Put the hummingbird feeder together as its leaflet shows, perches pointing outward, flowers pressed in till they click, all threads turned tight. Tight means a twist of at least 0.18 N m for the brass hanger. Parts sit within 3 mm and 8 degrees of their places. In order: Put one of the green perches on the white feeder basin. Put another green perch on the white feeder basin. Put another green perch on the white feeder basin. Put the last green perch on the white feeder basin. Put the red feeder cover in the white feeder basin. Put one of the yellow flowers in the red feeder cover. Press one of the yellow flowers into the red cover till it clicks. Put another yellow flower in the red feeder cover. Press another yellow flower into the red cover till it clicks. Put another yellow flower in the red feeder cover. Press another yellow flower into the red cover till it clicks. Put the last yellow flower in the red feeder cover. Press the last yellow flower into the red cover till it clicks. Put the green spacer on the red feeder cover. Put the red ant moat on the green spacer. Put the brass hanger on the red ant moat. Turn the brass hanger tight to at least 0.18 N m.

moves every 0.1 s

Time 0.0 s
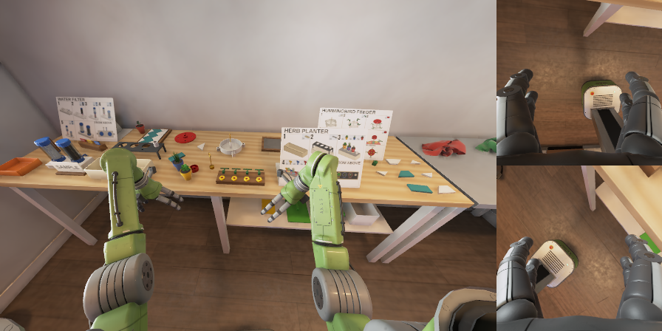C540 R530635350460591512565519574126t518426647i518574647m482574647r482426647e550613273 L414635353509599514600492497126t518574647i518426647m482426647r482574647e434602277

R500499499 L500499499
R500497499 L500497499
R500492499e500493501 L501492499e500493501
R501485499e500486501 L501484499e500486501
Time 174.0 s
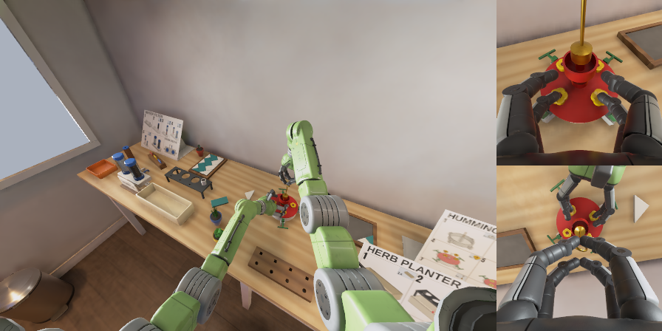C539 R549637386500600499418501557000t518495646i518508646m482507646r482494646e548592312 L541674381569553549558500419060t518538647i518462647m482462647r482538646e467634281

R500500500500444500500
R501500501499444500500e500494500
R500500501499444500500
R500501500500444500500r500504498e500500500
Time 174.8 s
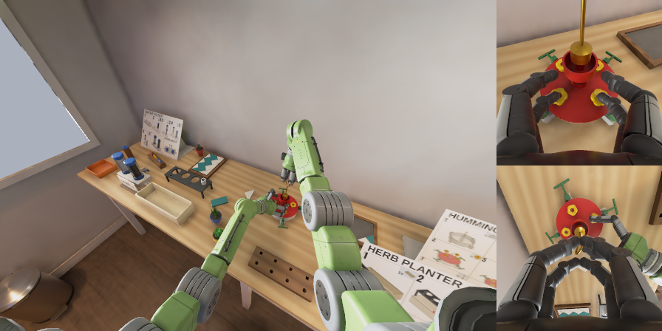C539 R549636386500600500452500412000t518495646i518508646m482507646r482494646e548587310 L541673381569553549558500418060t518538647i518462647m482462646r482538646e467634281

R500519500500492500500
R500515500500522500500
R501506500500545500500 Lm500496501
R501501500501555500500 Le501496500
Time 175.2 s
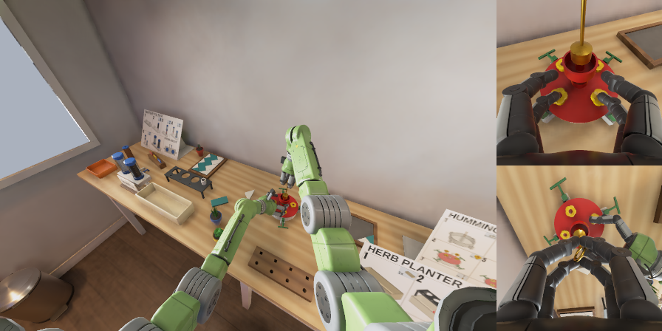C539 R549641386500600499432500426000t518495646i518508646m482507646r482494646e548591311 L541673381569553549558500418060t518538647i518462647m482462646r482538647e467634281

R501501500500556500500m500497498
R500501500500556500500 Lr500499501
R500501500500557500500
R500500501500557500500r500503499
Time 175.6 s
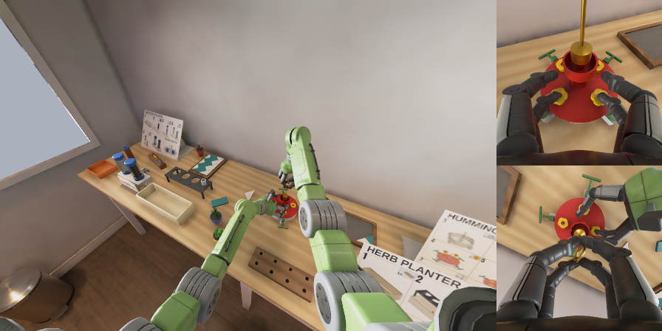C539 R549642386500600500400500502000t518495646i518508646m482507646r482494646e548597311 L541674381569553549558500419060t518538647i518462647m482462647r482538647e467634281

R501500501500553500500
R501500500500533500500 Lr500500501
hold
R501501501
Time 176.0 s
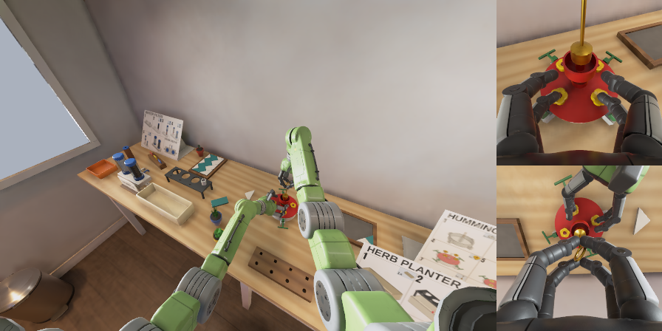C539 R549642386500600499414500550000t518495646i518508646m482507646r482494646e548600312 L541674381569553549558500419060t518538647i518462647m482462647r482538647e467634281

R500501501500500500500
hold
hold
R501500501500523500500
R501500501500547500500
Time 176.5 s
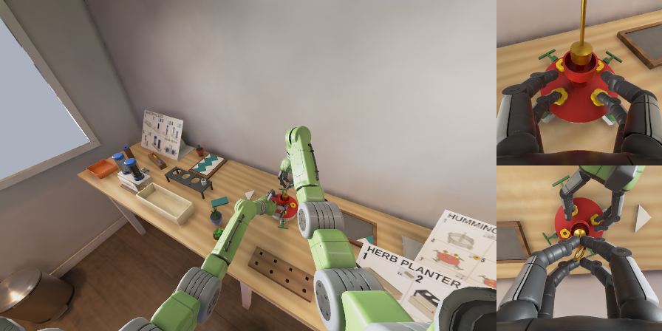C539 R549642386500600499421500561000t518495646i518508646m482507646r482494646e548600313 L541674381569553549558500419060t518538647i518462647m482462647r482538647e467634281

R501500500500556500500
R501500500501556500500e500506501 Le500502500
R501501501501556499500
R501501501500556500500
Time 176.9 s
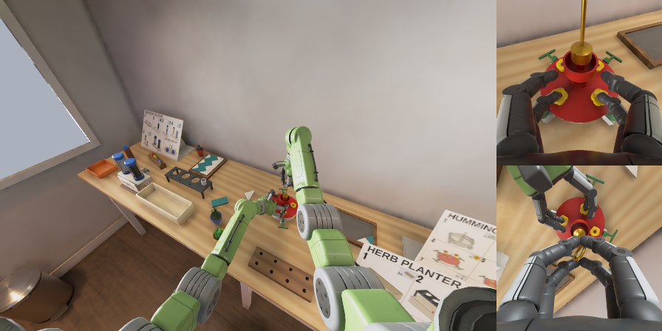C539 R549642386501600500493500600000t518495646i518508646m482507646r482494646e548603313 L541674381569553549558500418060t518538647i518462647m482462647r482538647e467634281

R501500500500557500500 Lr500500501
R501499500500549500500 Lm500495501r500501500
R501495500500510500500 Lr500501500
R501490500500467500500 Lr500499500
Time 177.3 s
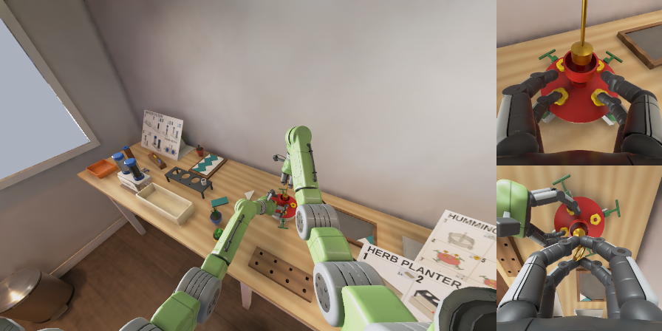C539 R549641386500600499547500588000t518495646i518508646m482507646r482494646e548605314 L541674381569553549558500419060t518538647i518462647m482463647r482539647e467634280

R501487500500447500500 Lr500499500
R500488500500443500500 Lm500494500
R500493500499444500500
R500498501499444500500 L499512498
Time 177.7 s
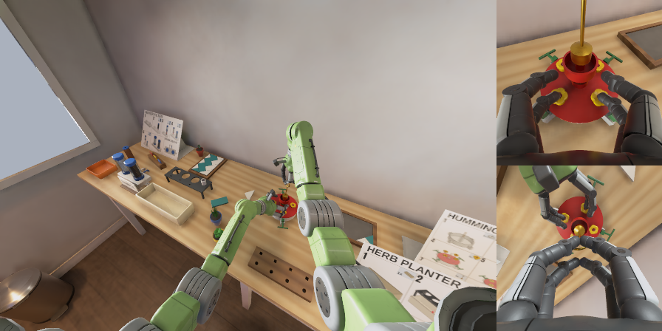C539 R549637386501600500468500595000t518495646i518508646m482507646r482494646e548598313 L541674381569553549558500419060t518538647i518462647m482462646r482538646e467634281

R500501501499444500500m500496499 Lr500500501
R500501500499444500500
R499500499500444500500
R500500500500444500500 Lm500494501
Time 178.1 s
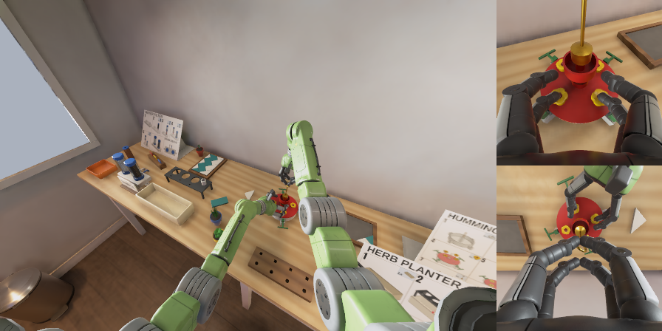C539 R549637386500600500408500539000t518495646i518508646m482507646r482494646e548595312 L541674381569553549558500419060t518538647i518462647m482462646r482538646e467634280

R500500500499444500500i500497498
R500500500499444500500 Lr500500502
R500500500500444500500
R500500500500444500500i500497499
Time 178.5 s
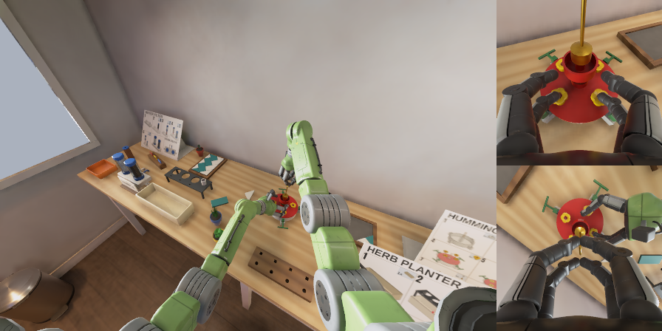C539 R549637386500600500410500456000t518495646i518508646m482507646r482494646e548590311 L541674381569553549558500419060t518538647i518462647m482462646r482538647e467634281

R500500500499444500500 Lm500495501
R500502501499447500500
R500511501500467500500
R500519500500493500500 Lm500495501
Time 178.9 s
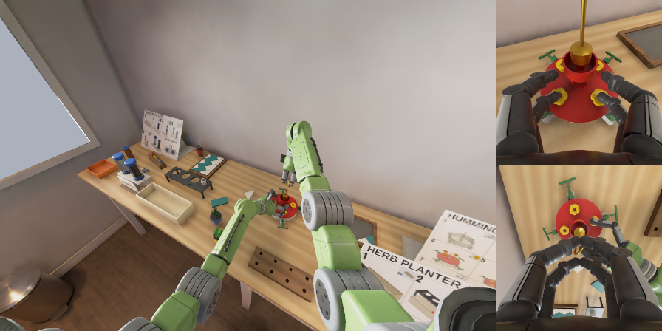C539 R549639386501600499460500408000t518495646i518508646m482507646r482494646e548588311 L541674381569553549558500418060t518538647i518462647m482462647r482538647e467634281

R500514500500522500500
R501506500501545500500
R501502500501555500500
R501501500500557500500
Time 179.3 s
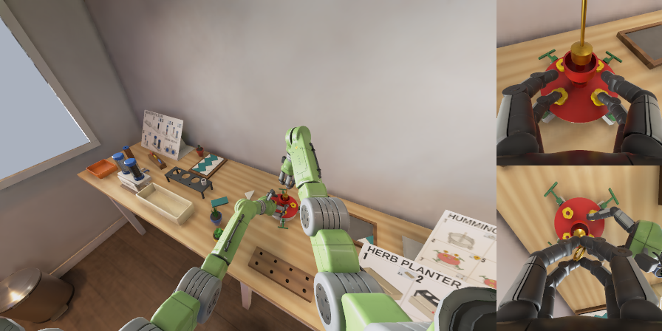C539 R549642386500600500418500442000t518495646i518508646m482507646r482494646e548594311 L541674381569553549558500418060t518538647i518462647m482462647r482538647e467634281

R501501500500557500500i500496499 Lr500501500
R501501500500556500500
R501501500500556500500 Lm500494501
R501500500500556500500
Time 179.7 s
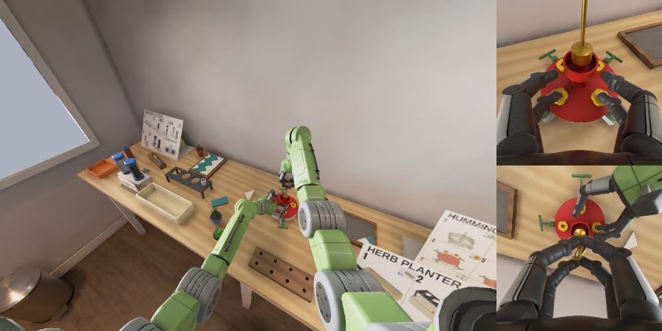C539 R549642386500600500403500523000t518495646i518508646m482507646r482494646e548598312 L541674381569553549558500419060t518538647i518462647m482463647r482538647e467634281

R500500500500557500500m500497498
R500501500500557500500 Lr500500501
R500501500500556500500
R501500500501556500500e500504501 Le500502501
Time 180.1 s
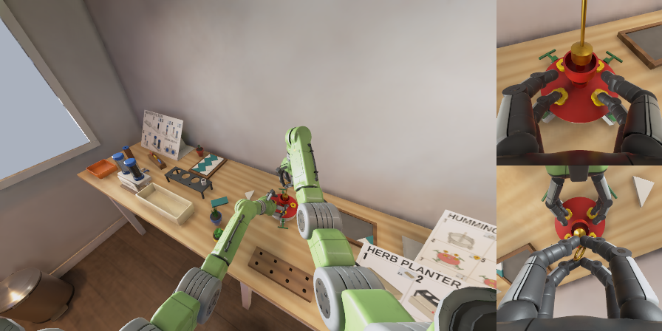C539 R549642386500600499453501588000t518495646i518508646m482507646r482494646e548602313 L541674381569553549558500419060t518538647i518462647m482462647r482538646e467634281

R501500500501556500500
R501500500500556500500e500501501 Lm500493501e500502500
R500500501500556500500
R500500501500549500500
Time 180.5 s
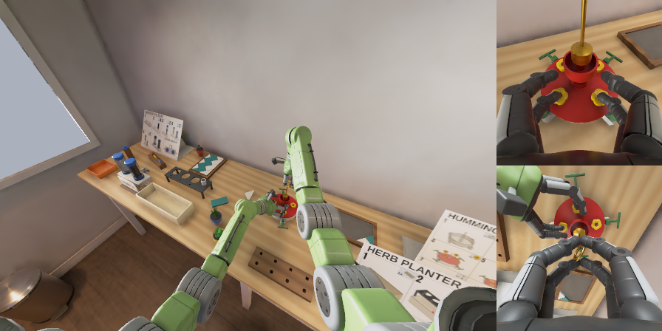C539 R549642386500600500534500594000t518495646i518508646m482507646r482494646e548603313 L541674381569553549558500419060t518538647i518462647m482462647r482538647e467634281

R501495500500510500500
R501491500500471500500
R500492500500471500500 Lm500493500
R500497500500488500500e500490498 Le500502500
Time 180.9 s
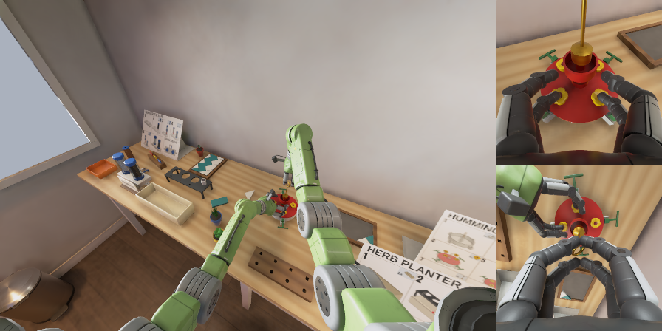C539 R549639386500600500524500597000t518495646i518508646m482507646r482494646e548601313 L541674381569553549558500419060t518538647i518462647m482462647r482538647e467634280

hold
hold
hold
hold
hold
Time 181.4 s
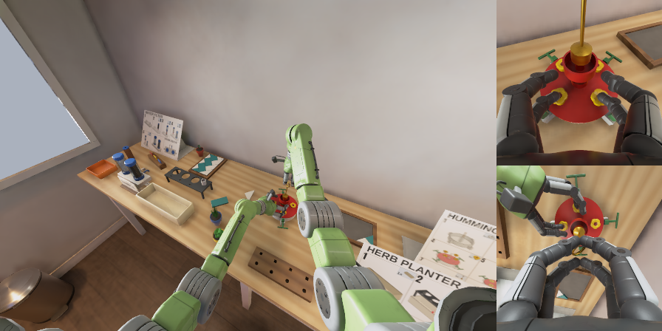C539 R549640386500600500522500598000t518495646i518508646m482507646r482494646e548600313 L541674381569553549558500418060t518538647i518462647m482462646r482538647e467635281

R500495500500477500500
R500491500500453500500 Lm500494501
R500493500499444500500
R500497500499444500500
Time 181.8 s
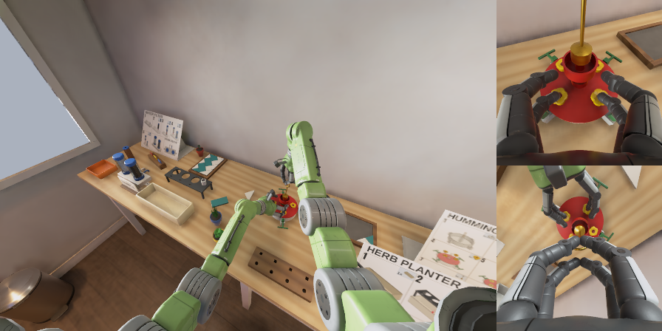C539 R549637386501600500458501591000t518495646i518508646m482507646r482494646e548596312 L541674381569553549558500418060t518538647i518462647m482462646r482538647e467635281

R500499501500444500500
R500500501500444500500
R500501500499444500500
R500501500499444500500
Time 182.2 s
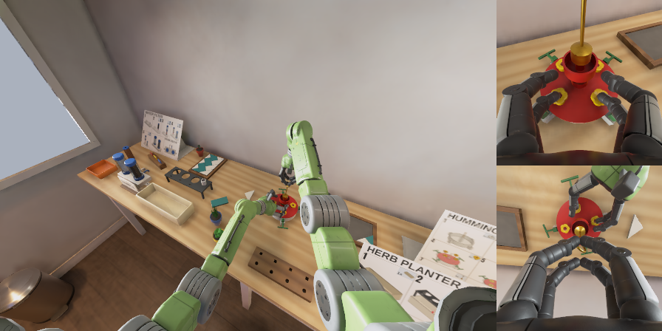C539 R549637386500600500404501528000t518495646i518508646m482507646r482494646e548592311 L541674381569553549558500419060t518538647i518462647m482462646r482538647e467635281

R500500500500444500500 Lr500501500
R500500500500444500500e500494499 Le500502500
R500500500499444500500e500498501
R500500501499444500500 Lr500501501
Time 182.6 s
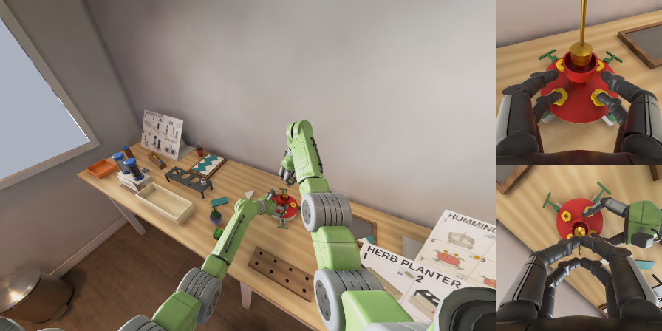C539 R549636386500600499415500447000t518495646i518508646m482507646r482494646e548589311 L541674381569553549558500419060t518538647i518462647m482462646r482538646e466635281

R500500501500444500500e500500501
R500501500500448500500
R500511499500467500500
R500518500500492500500
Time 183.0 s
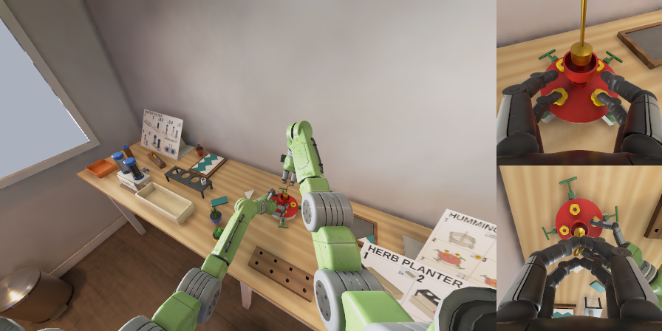C539 R549638386500600500460500408000t518495646i518508646m482507646r482494646e548588310 L541673381569553549558500419060t518538647i518462647m482462646r482538646e467635280

R500515500500522500500
R500507500500545500500
R501502500500555500500e500509502
R501501500500556500500
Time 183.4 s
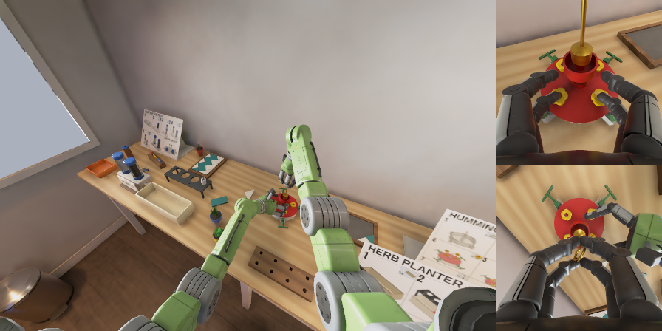C539 R549641386500600499413500451000t518495646i518508646m482508646r482495646e548593311 L541673381569553549558500419060t518538647i518462647m482462646r482538646e467634280

R500500500500556500500
R500501500500556500500
R500501500500556500500
R501501500500557499500
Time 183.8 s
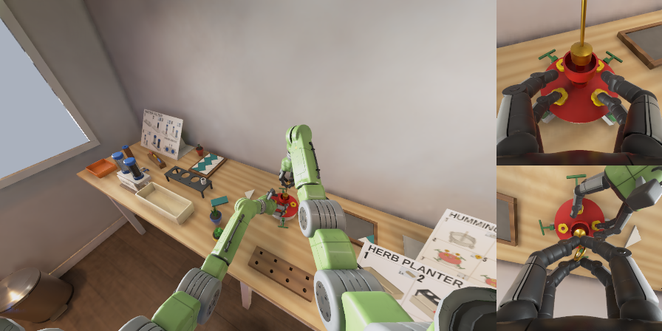C539 R549641386500600500406500533000t518495646i518508646m482508646r482495646e548597312 L541673381569553549558500419060t518538647i518462647m482462647r482538646e467635280

R501500501500556499500 Lm500493501
R500500501501556500500
R500500501501557500500
R501501500500557500500e500501501 Lr500501501
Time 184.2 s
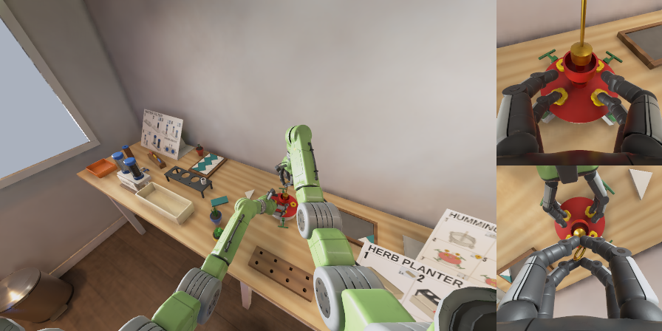C539 R549641386500600500463500593000t518495646i518508646m482507645r482494646e548602313 L541673381569553549558500419060t518538647i518462647m482462647r482538646e467635281

R501500500500556500500
R501500501501556500500
R501501501501556500500
R501500500500548500500
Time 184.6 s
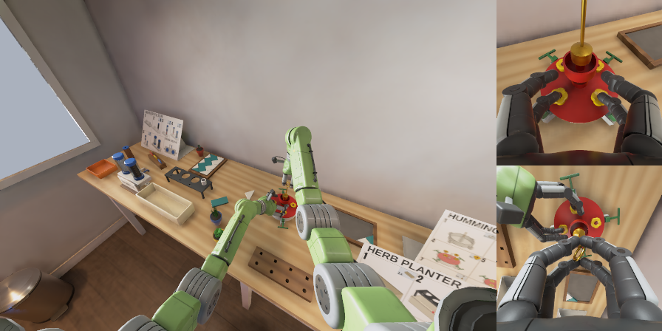C539 R549642386500600500543500590000t518495646i518508646m482507645r482494646e548605314 L541674381569553549558500419060t518538647i518462647m482462647r482538646e467635281

R501495500500510500500
R501490501500468500500
R501487500500447500500m500496499
R500488500499443500500
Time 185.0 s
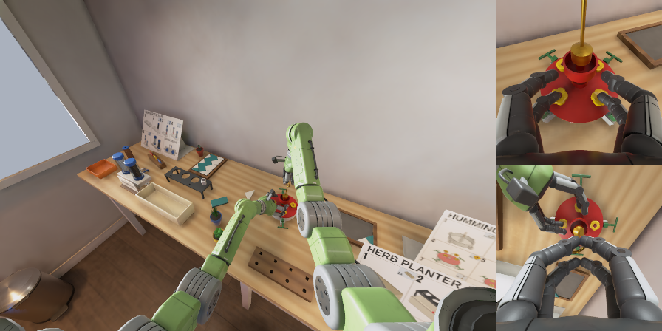C539 R549638386500600500499500600000t518495646i518508646m482507646r482494646e548601314 L541674381569553549558500419060t518538647i518462647m482462647r482538647e466635280

R500493500499443500500
R500497500500444500500 Lm500493501
R500500500500444500500i500497498
R500501500499444500500 Lr500501501
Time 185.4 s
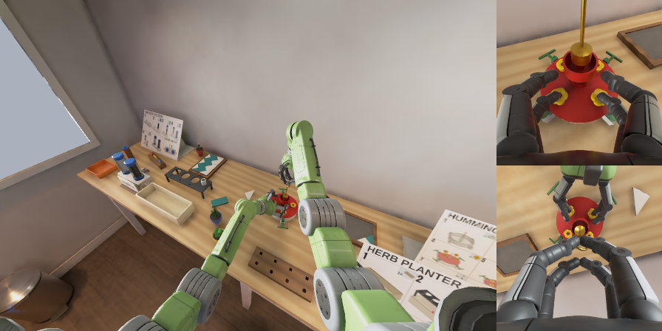C539 R549636386501600500425500566000t518495646i518508646m482507646r482494646e548597313 L541674381569553549558500419060t518538647i518462647m482462647r482538647e467635281

R500500501499443500500
R500500501499443500500
R500500500500444500500
R500500500500448500500
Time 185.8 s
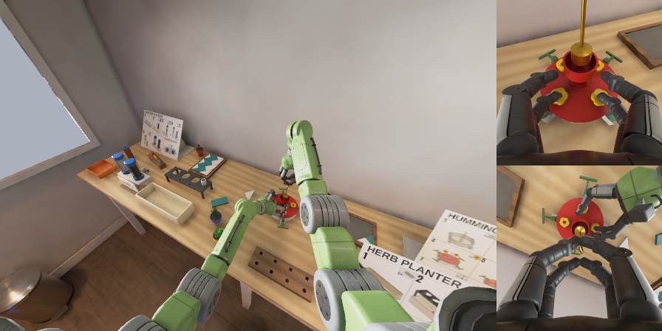C539 R549636386500600500401500487000t518495646i518508646m482507646r482494646e548592312 L541674381569553549558500419060t518538647i518462647m482462647r482538647e467635280

R500500500500468500500
R500501500500488500500
hold
Re499489500 Le500496501
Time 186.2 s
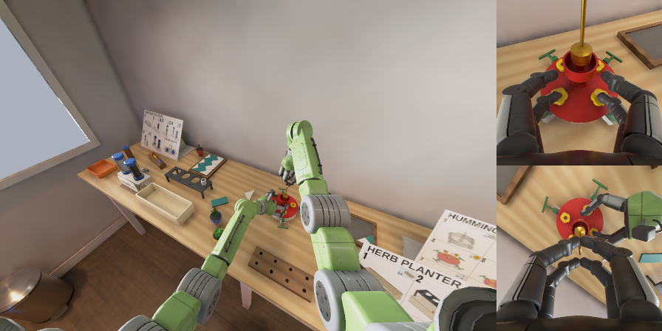C539 R549637386500600500405500468000t518495646i518508646m482507646r482494646e548591311 L541674381569553549558500419060t518538647i518462647m482462647r482538647e467635281

R500500501e500489499 Le501497501
hold
hold
hold
